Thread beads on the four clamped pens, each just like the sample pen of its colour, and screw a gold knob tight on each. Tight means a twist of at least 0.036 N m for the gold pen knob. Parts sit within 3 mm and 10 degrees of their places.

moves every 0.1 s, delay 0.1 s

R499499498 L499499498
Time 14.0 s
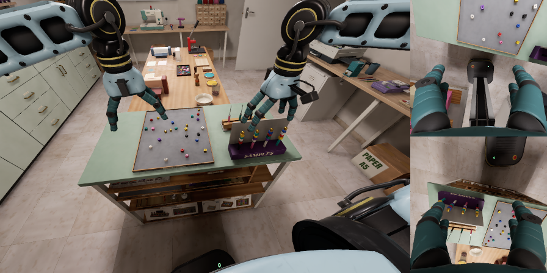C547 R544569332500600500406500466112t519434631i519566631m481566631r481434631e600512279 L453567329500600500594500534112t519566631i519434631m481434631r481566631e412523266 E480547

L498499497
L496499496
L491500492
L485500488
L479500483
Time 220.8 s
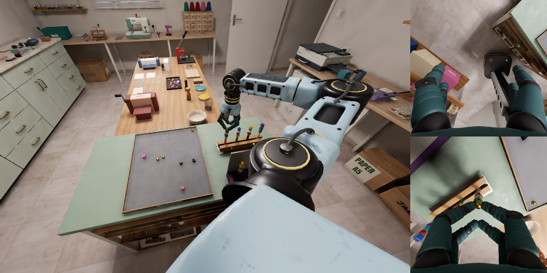C546 R527617380502600503406500535007t519488630i519511630m481505628r481493629e581551325 L382566215500600500558500581112t519566631i519434631m481434631r481566631e404539148 E446546

hold
hold
R500500499500498500500t500506498i500489496m500494497r500506497
R500500499500495500500t500502499i500496499m500498499r500502499
R498500500500488500500t500499500i500501500m500501500r500499500
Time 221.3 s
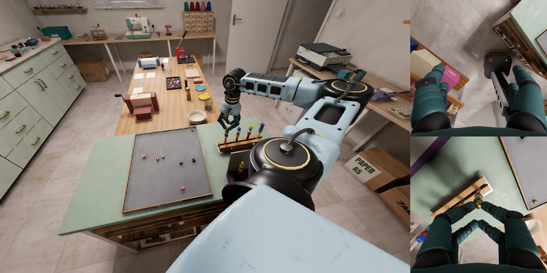C546 R527617380502600503407500536007t519488630i519511630m481505628r481493629e581551325 L382566215500600500558500581112t519566631i519434631m481434631r481566631e404539148 E446546

R497499500500479500500t500497500i500503500m500503500r500497500
R495499500500466500500m500503500
R493499499500454501500r500498500
R492500498500443501500i500502500m500505501r500496501e499503502
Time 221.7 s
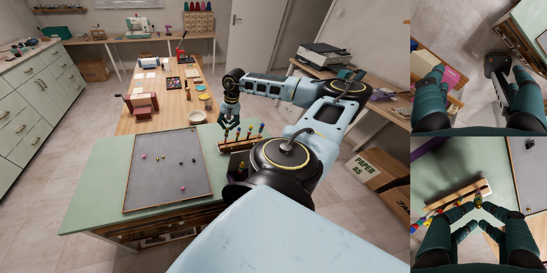C546 R526616380501600503401501514013t519485630i519514631m481507628r481490629e581551326 L382566215500600500558500581112t519566631i519434631m481434631r481566631e404539148 E446546

R491500496500435500500t500499500i500502500m500507501r500495501
R491499494501431500500t500499501i500502500m500507502r500495502
R492499492500430500500t500498501r500496501
R494499490500429500500m500503501r500497501
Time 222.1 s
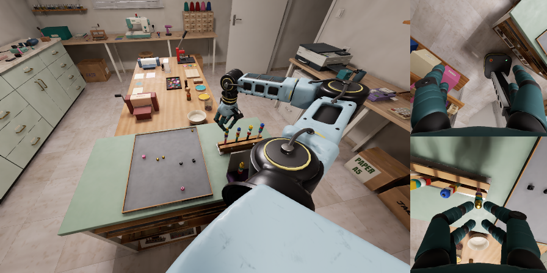C546 R523617379498600503418500443016t519484630i519516631m481514630r481486630e580552326 L382567215500600500558500581112t519566631i519434631m481434631r481566631e404539148 E446546

R496499489500429500500e502503499
R498499488500429500500
R500499488500429500500
R503500488500429500500
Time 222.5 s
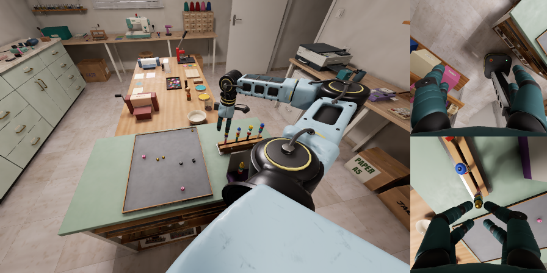C546 R521617376497600500489500401018t519483631i519517631m481516631r481483631e581552326 L382567215500600500558500581112t519566631i519434631m481434631r481566631e404539148 E446546

R505500489500429500500
R507499490500429500500e505502495
R509499492500429500500
R510499494500429500500
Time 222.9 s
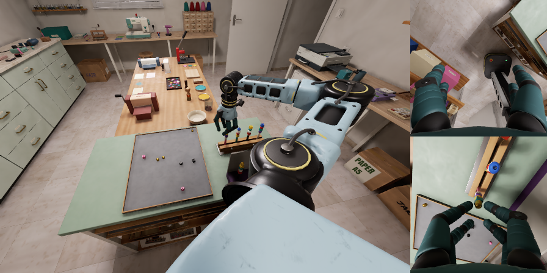C546 R522617372498600498569500427018t519483631i519517631m481516631r481483631e582552325 L382567215500600500558500581112t519566631i519434631m481434631r481566631e404539148 E446546

R511499496499429500500
R511499498499429500500
R511499501500429500500e503501497
R511499503500429500500e502503498
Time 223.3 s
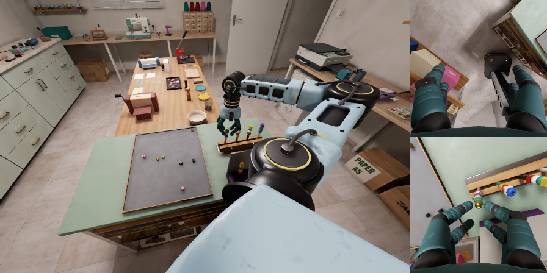C546 R526617371500600496600500505018t519483631i519517631m481516631r481483631e583551323 L382567215500600500558500581112t519566631i519434631m481434631r481566631e404539148 E446546

R510499505500429500500
R508500507500429500500
R506500508500430500500
R504499508500434500500e498500502
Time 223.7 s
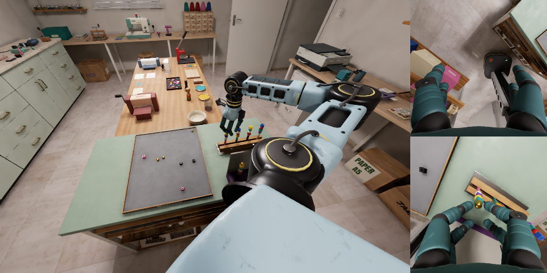C546 R529617373503600498561500579018t519483631i519517631m481516631r481483631e583552323 L382567215500600500558500581112t519566631i519434631m481434631r481566631e404540148 E446546

R503499508500441500500e498501502
R501499506500453500500e499504502
R500499505500465500500e498501502
R500499502500479500500e499501502
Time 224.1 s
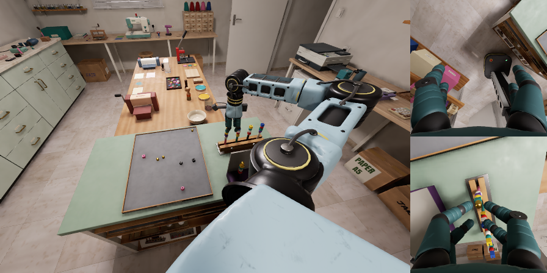C546 R530616376504600500493500600018t519483631i519517631m481516631r481483631e583551323 L382566215500600500558500581112t519566631i519434631m481434631r481566631e404539148 E446546

R501500500500490500500
hold
hold
R500499499
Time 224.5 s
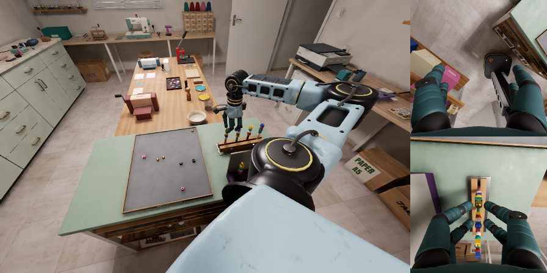C546 R530617377503600501474500597018t519483631i519517631m481516631r481483631e583552323 L382567215500600500558500581112t519566631i519434631m481434631r481566631e404540148 E446546

Rt499505500i500496500m500496500r500504500
R500500499
Rt500505500i500496500r500504500
Rt500505500i500496500m500496500r500504500
Rt500499500i500501500m500496500r500504500
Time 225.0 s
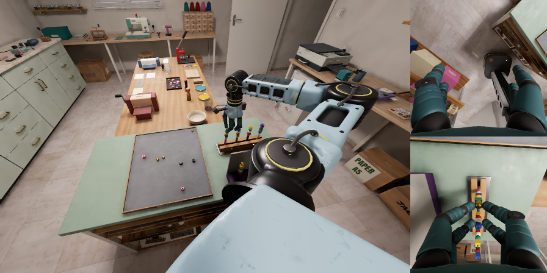C546 R530617377503600501475500597010t518487631i519514631m481513631r481487631e583552323 L382567215500600500558500581112t519566631i519434631m481434631r481566631e404540148 E446546

Rt500499500r500504501
Rm500496500r500504500
Rm500496501r500505500
Rm500496501r500505500
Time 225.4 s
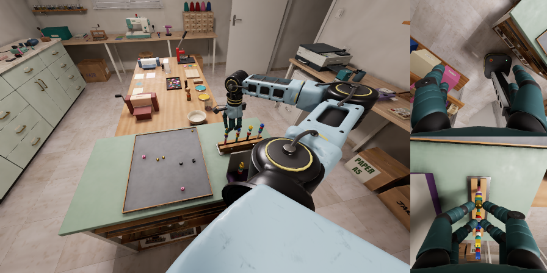C546 R530617377503600501475500597012t518487631i519514631m481509631r481491631e583552323 L382567215500600500558500581112t519566631i519434631m481434631r481566631e404540148 E446546

Rt500502499i500499499m500500499r500501499
R500500499500501500500t500507498i500491497m500492496r500508496
R501500498500509500500t500512495i500484493m500485491r500516491
R501499496500519500500t500514494i500480491m500481489r500519489
